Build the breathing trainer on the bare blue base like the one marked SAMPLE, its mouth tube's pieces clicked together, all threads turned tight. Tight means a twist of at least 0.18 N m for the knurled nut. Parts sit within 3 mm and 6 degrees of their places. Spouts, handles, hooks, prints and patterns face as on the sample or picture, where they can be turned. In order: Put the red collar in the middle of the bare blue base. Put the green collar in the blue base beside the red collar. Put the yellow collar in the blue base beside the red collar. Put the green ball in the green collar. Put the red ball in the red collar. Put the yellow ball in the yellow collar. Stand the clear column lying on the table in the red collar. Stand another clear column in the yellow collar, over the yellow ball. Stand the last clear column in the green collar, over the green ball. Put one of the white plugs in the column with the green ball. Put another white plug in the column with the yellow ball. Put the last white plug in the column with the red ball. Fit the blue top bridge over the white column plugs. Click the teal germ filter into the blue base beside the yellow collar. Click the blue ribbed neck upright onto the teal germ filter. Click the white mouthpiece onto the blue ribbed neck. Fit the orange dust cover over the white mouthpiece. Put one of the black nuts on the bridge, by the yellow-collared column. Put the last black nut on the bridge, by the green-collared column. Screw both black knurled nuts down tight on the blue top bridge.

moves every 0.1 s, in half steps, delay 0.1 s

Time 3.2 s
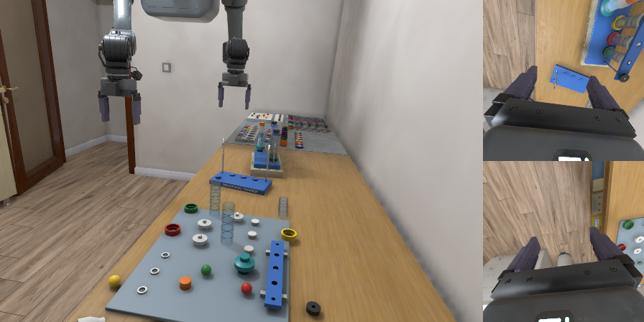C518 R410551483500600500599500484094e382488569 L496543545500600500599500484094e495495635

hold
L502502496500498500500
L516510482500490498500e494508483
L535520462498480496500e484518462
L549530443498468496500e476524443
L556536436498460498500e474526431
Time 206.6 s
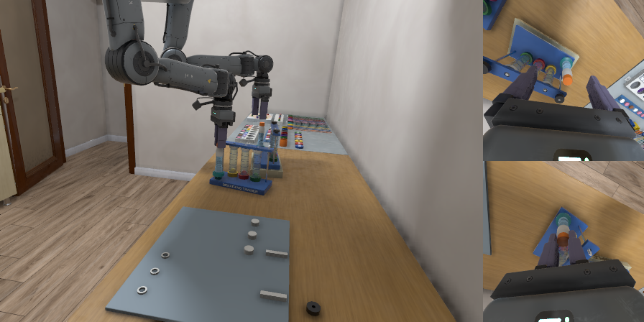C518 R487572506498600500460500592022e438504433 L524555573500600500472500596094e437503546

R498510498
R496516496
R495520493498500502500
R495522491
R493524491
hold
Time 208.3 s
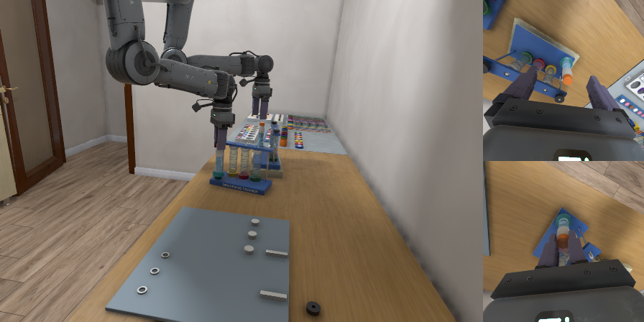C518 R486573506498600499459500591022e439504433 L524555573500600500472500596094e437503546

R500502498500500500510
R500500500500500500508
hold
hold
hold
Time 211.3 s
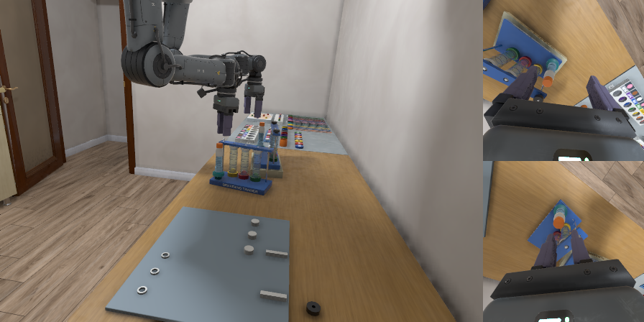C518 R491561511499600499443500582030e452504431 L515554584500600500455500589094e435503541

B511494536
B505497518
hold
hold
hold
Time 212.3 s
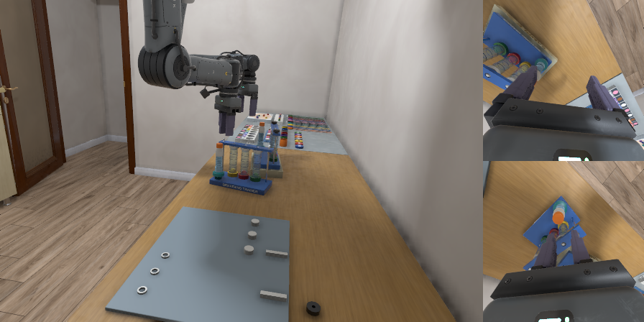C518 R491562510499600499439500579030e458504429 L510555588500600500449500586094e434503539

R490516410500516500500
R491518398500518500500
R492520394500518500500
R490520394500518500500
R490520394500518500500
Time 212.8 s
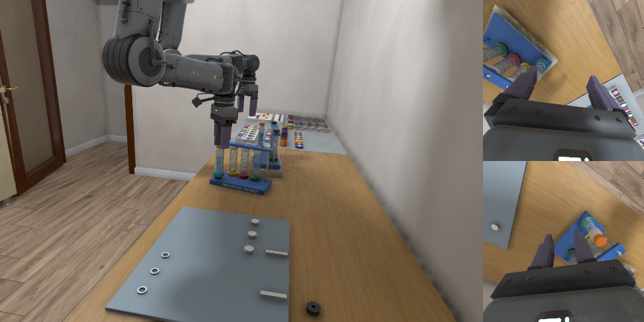C518 R489567484499600500452499588038e448502408 L510555587500600500449500586094e434503539

R492520394500518500500
R492520394498518498500
R490520394498518498500
R490518394500518500500
R490518396500518500500e446460466
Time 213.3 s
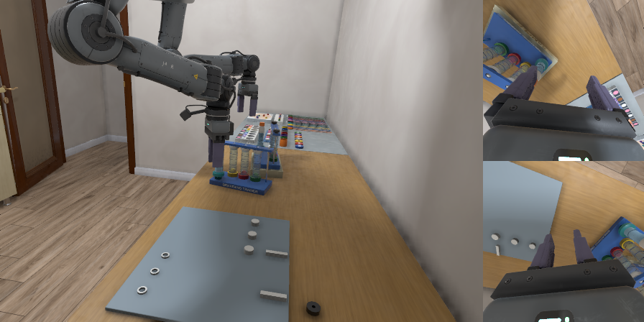C518 R486573451499600500470500595038e431490387 L510555587500600500449500586094e434503539

R492520396500518500500e455462469
R494520393500518500500e456464477
R490520394500518500500e458466481
R490518396498518500500e466468482
R492518394498520500500
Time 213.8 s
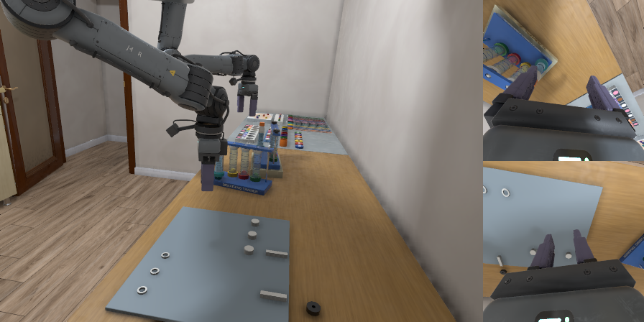C518 R484578425499600500486500599038e420482381 L510555587500600500449500586094e434503539

R492520392500520500500
R492520394500518500500
R492518394498518498500
R490518394498518498500
R490520396500518500500
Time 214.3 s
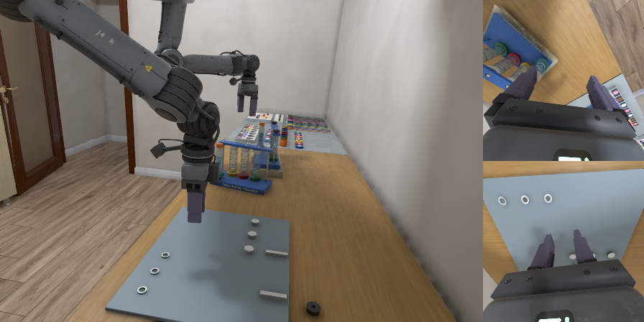C518 R481583392500600500506500600038e415474376 L510555587500600500449500586094e434503539

R492520396500518500500
R494518395500518500500
R492518394500518500500
R492518394498518500500
R490518394498518500500
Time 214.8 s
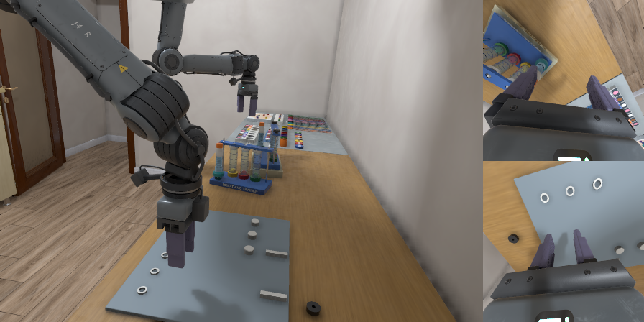C518 R479588365500600500521500598038e418473372 L510555587500600500449500586094e434503539

R490520394500518500500
R492520394500518500500
R493526403500518500500
R493534417498516500500
R494540449
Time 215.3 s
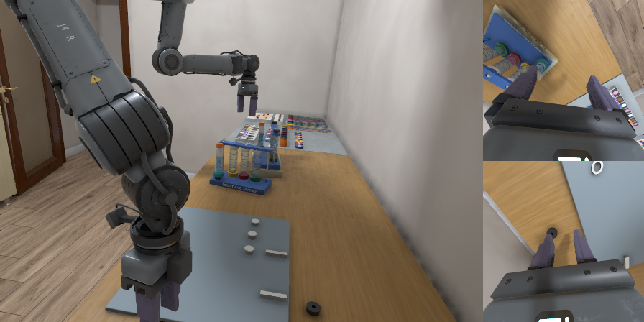C518 R476595337500600501538499592038e428475367 L510555587500600500449500586094e434503539

R497538477500504500500
R499524494
hold
hold
hold
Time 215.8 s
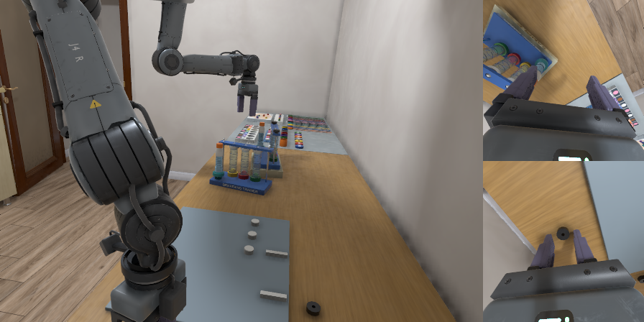C518 R476601332500600500541499591038e436478367 L510555587500600500449500586094e434503539

R498510502
R496522502
R498524502
R500520500
hold
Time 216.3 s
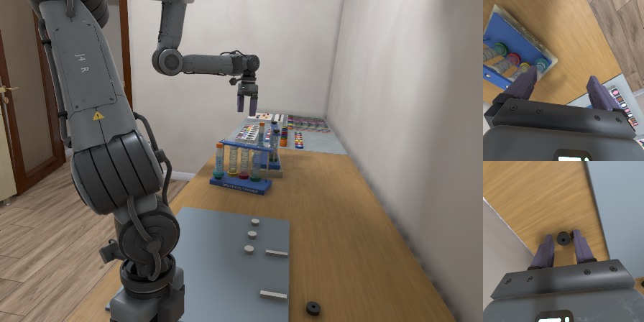C518 R475605332500600500541499591038e439480368 L510555587500600500449500586094e434503539

hold
R500500500
hold
R500500500500500502462
R500500500
hold
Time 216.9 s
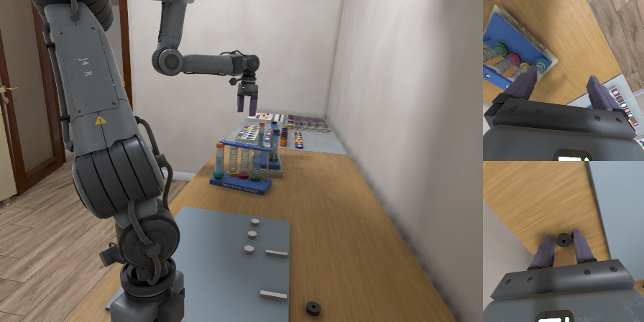C518 R475606332500600500541500591038e440481368 L510555587500600500449500586094e434503539

hold
hold
hold
R500496500
R500480504
R501464512500496500500
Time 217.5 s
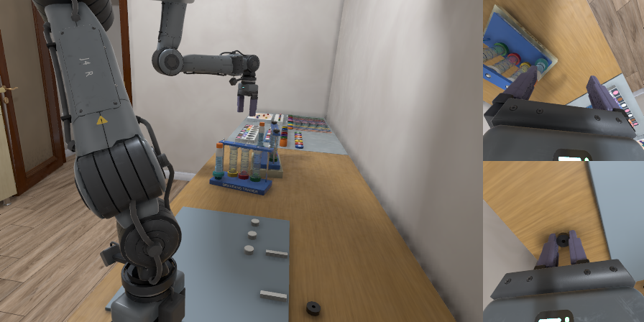C518 R475606332499600500541500591023e440481368 L510555587500600500449500586094e434503539

R501462542500488500500
R505468577500482498500
R507476599500480498500
R508478606500478500500e457484509
R508478606502476500500e467486508
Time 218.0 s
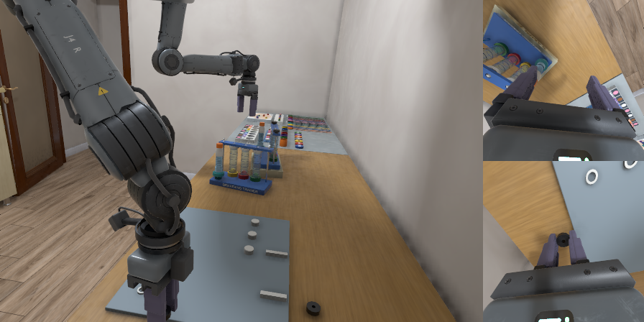C518 R476596350500600499528501596023e423475370 L510555587500600500449500586094e434503539

R509478602502476500500
R508478604500476500500
R508478606500476500500
R508478606502476500500
R508480604502476500500
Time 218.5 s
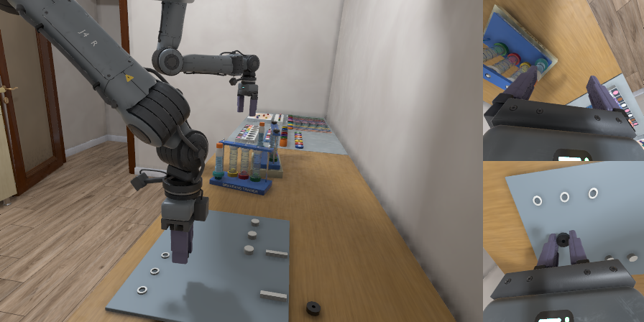C518 R479590376500600500507500600023e418473372 L510555587500600500449500586094e434503539

R506480603500476500500
R508478604500476500500
R508478604500476500500
R509478602500476500500
R508478604502476500500
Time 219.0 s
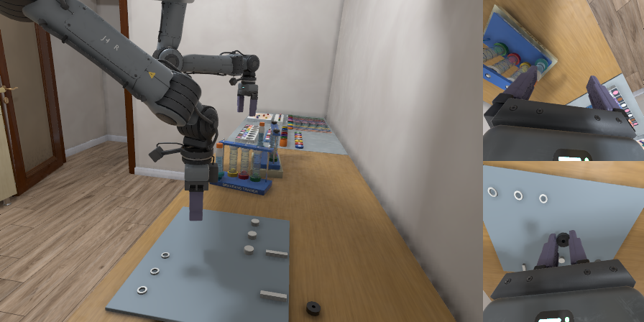C518 R481584405500600500484500599023e417476376 L510555587500600500449500586094e434503539

R508478606502476500500
R508478604500478500500
R508478604500478500500
R508478604500476500500
R508478604502476500500
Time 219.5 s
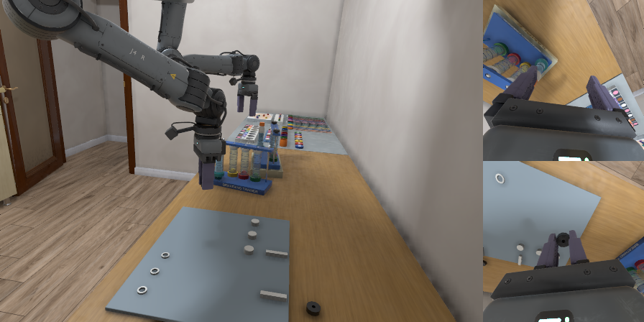C518 R483578435500600500462500592023e424484380 L510555587500600500449500586094e434503539

R508478604502476500500
R506478603500476500500
R508478604500476500500
R508480604500476500500
R506478605502476500500
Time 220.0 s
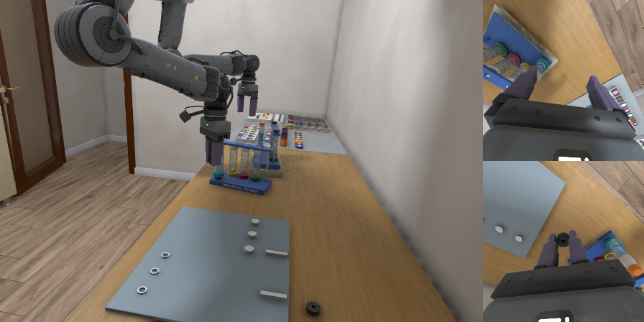C518 R486571466500600500440500580023e443497393 L510555587500600500449500586094e434503539

R508478604502476500500
R508478604500478500500
R508478606500478500500
R508478604500476500500
R507478601500476500500
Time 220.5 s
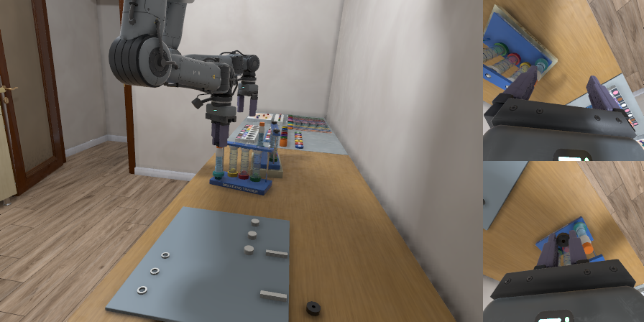C518 R488565496500600500423500564023e454504415 L510555587500600500449500586094e434503539

R507478599500478500500
R506482591500480500500
R505498565500484500500
R504514535502492500500
R501514512
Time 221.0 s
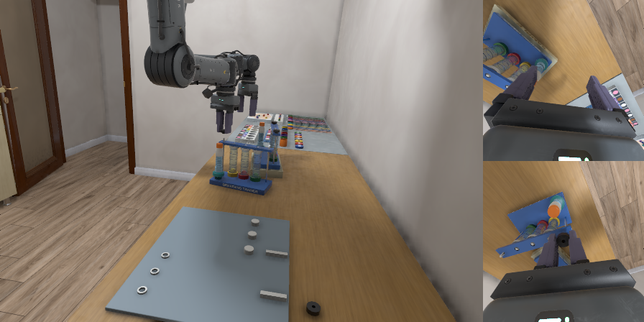C518 R489562519500600500413500548023e462503434 L510555588500600500449500586094e434503539

hold
R500502500500500500500
hold
hold
R500506500500502502500
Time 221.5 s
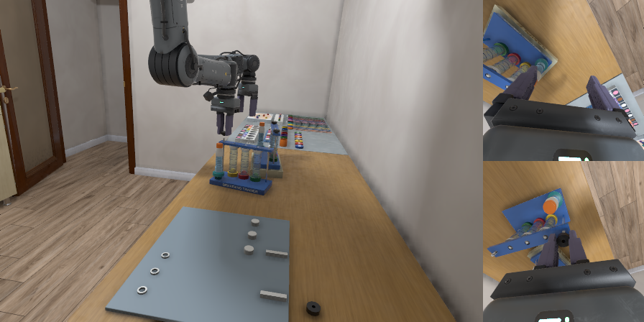C518 R489564519500600500412500548023e462503434 L510555587500600500449500586094e434503539

R498514500498504502500
R498512500498512500500
R500506500500522500500
R500506500500530500500
R500508500500532500500
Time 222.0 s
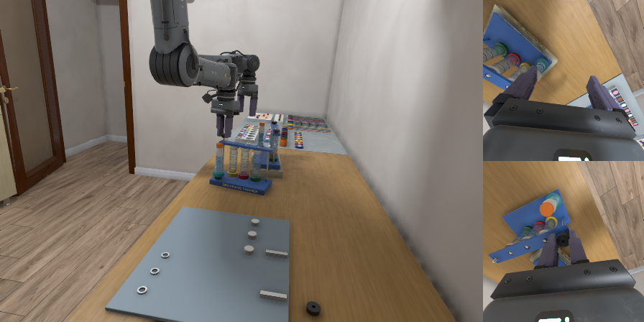C518 R489566519499600499419500559023e463503434 L510555587500600500449500586094e434503539

R500510500500532500500
R498514500500530500500
R498510500500522500500
R500506500500514500500
R500504500500508500500
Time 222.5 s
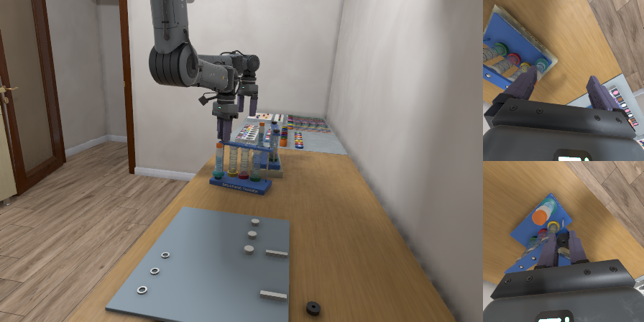C518 R489568519499600499436500577023e463503434 L510555587500600500449500586094e434503539

hold
hold
R500504500500500500510
hold
hold
hold
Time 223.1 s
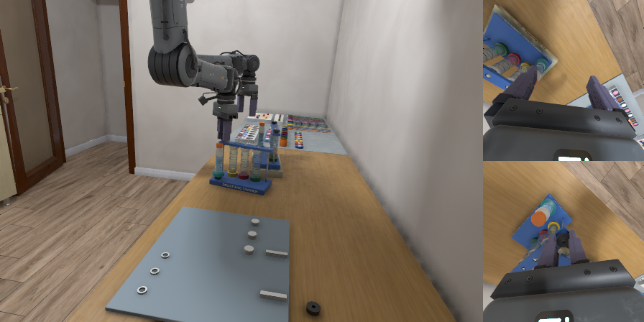C518 R489569519499600500439500580031e462503434 L510555587500600500449500586094e434503539

hold
hold
R502488500
R502470498
R507464477500506500504
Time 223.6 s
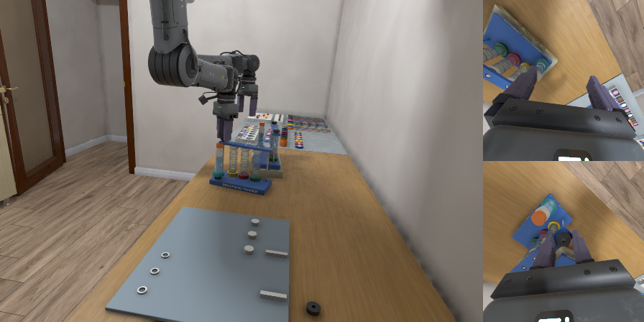C518 R489567519499600499439500579033e462503434 L510555587500600500449500586094e434503539

R517474442500512500500
R526490412500518500500
R533502401500520500500
R534510399498522500500
R534514399498522500500
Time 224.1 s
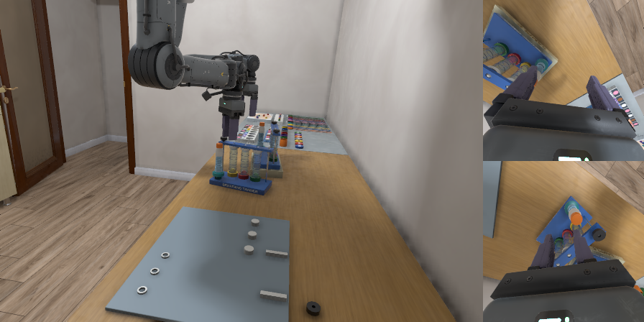C518 R497563496499600500454500589037e454504417 L510555587500600500449500586094e434503539

R534514399500520500500
R532514399500522498500
R532514399498522498500
R534514399498522500500
R535512401500522500500
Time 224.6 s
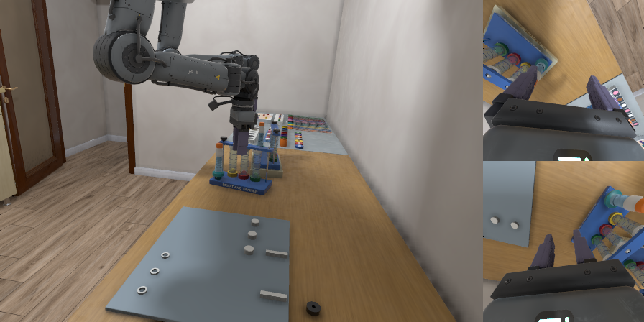C518 R506567468499600500473500596037e440500407 L510555587500600500449500586094e434503539

R533512401500520500500
R534514399500520500500
R534514399500522498500
R534512399498522498500
R534512399498522500500
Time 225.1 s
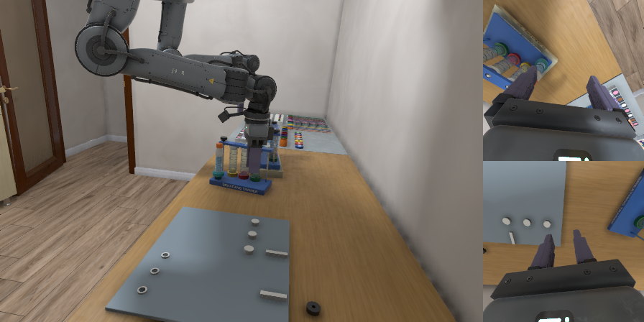C518 R514570442499600501492499600037e431499414 L510555587500600500449500586094e434503539

R536512399498522500500
R535514401498520500500
R534514399500520500500
R534512399500522500500
R533512401498522500500
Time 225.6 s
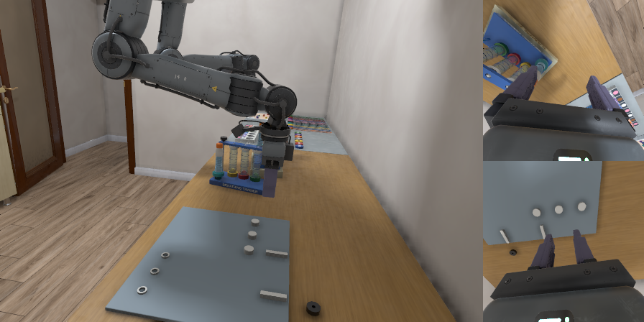C518 R523574414499600501512499599037e435501425 L510555587500600500449500586094e434503539

R536512397498522500500
R536512397498522498500
R535512401498522498500e562510471
R534514399500522500500
R534514397500520500500
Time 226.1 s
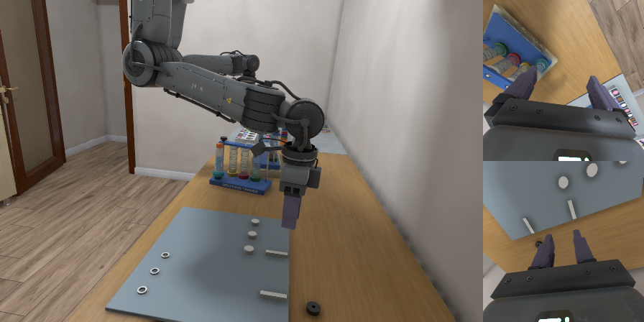C518 R534578383499600500535500594037e456504422 L510555587500600500449500586094e434503539

R533526403498520500500
R528544411498518500500
R522562428500516500500
R516578449500512500500
R509576471
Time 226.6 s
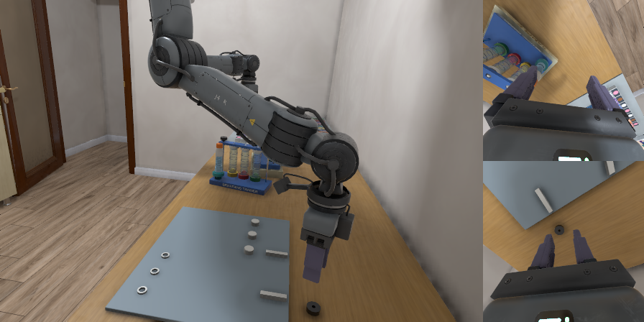C518 R541590362499600501549500587037e470502409 L510555587500600500449500586094e434503539

R503558488498502500500
R500536498
R500516500
hold
hold
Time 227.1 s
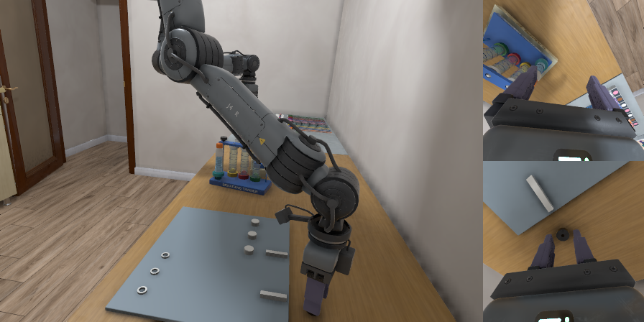C518 R542602359499600500550500586037e478499402 L510555587500600500449500586094e434503539

hold
hold
hold
R498500500
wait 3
R500510500
R498518500
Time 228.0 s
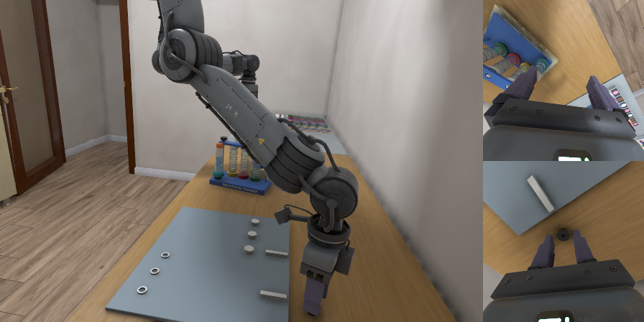C518 R541602359499600500550500586037e478499402 L510555587500600500449500586094e434503539

R500520500500500498500
R500518498
R500512498
R500504500
hold
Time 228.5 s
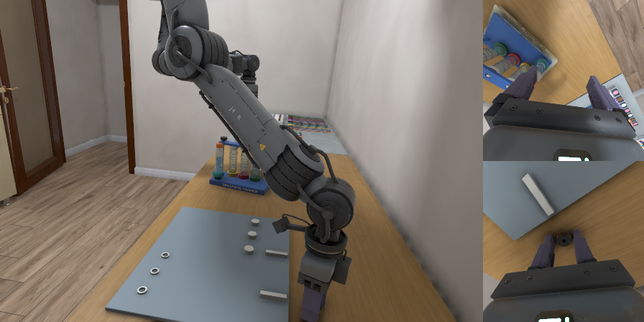C518 R541606359500600500550500586037e481498400 L510555587500600500449500586094e434503539

hold
R500500500500500500463
hold
hold
hold
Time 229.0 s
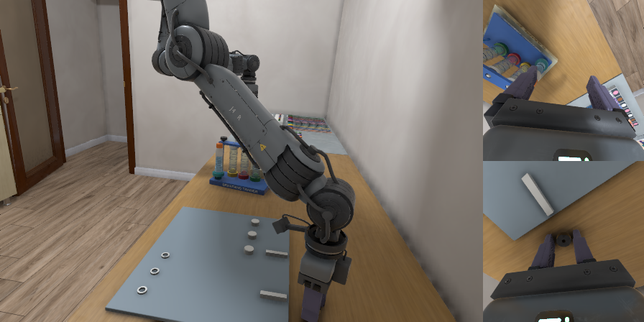C518 R541606359500600500550500586029e481498400 L510555587500600500449500586094e434503539

hold
hold
R500496500
R500482504
R499466512500496500500
R495460540500488500500
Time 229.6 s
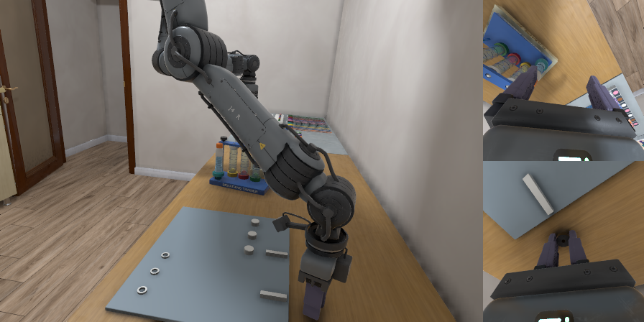C518 R541603360500600500550500587023e477500402 L510555587500600500449500586094e434503539

R494462570500482500500
R494470592500476500500
R493472600500474500500
R493472600500474500500
R494474602500474500500
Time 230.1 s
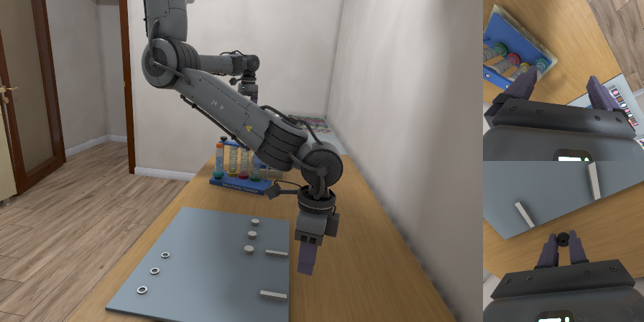C518 R539594378500600500534500594023e464503413 L510555587500600500449500586094e434503539

R495474600502474502500
R493474600502474502500
R493474600500474500500
R493474600500472500500
R493474598502472500500
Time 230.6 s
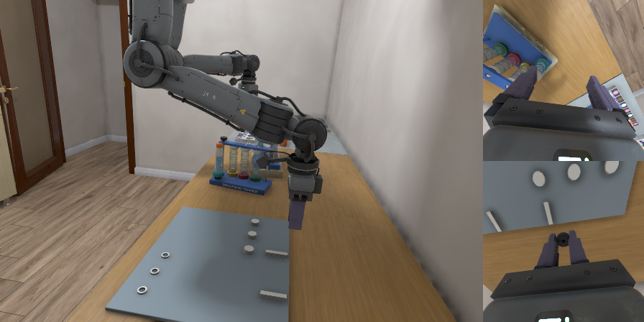C518 R538587406500600499509501600023e453504419 L510555587500600500449500586094e434503539

R495474598502474500500
R493474600500474500500
R493472598500474500500
R491474598502474500500
R493474598502474500500
